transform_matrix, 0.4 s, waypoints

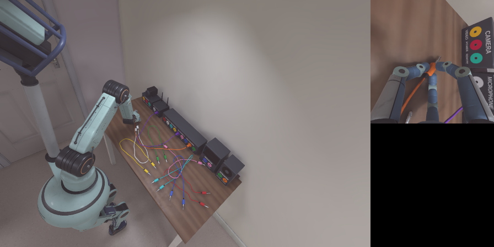R 495 351 819, 53 55 -65, 84 -40 36, 16, tips 0 -15 147, 14 8 147, -14 9 147. Base. Camera -31 -554 1889, 56 41 -72, 72 -67 18
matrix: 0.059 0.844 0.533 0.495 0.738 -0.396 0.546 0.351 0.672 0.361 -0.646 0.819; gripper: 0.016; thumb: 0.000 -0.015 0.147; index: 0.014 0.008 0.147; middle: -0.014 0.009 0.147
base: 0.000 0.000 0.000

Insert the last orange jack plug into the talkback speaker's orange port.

matrix: 0.059 0.844 0.533 0.495 0.738 -0.396 0.546 0.351 0.672 0.361 -0.647 0.817; gripper: 0.000; thumb: 0.000 0.003 0.136; index: -0.009 -0.005 0.132; middle: 0.008 -0.005 0.131
